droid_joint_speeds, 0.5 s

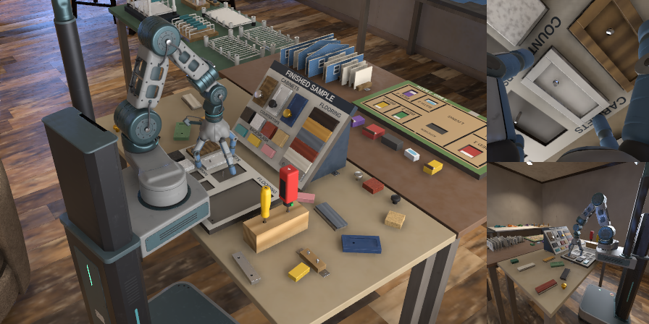R joints -75 84 15 136 -1 29 2, 373 124 38, 0 2 -100, 98 -18 0, 115, tips 0 -68 157, 110 0 149, 0 66 157, -111 0 148. Torso joints 576. Base. Camera -657 -1077 1137, 57 59 -58, 71 -70 -1

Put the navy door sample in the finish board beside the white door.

[0.01, -0.01, -0.20, -0.02, 0.00, 0.23, 0.01, 0.29, 0.000, 0.002, 0.000, 0.025, 0.000, -0.020, 0.000, 0.000, 0.000, -0.024, 0.000, -0.019, 0.000, 0.000, 0.000, 0.000]
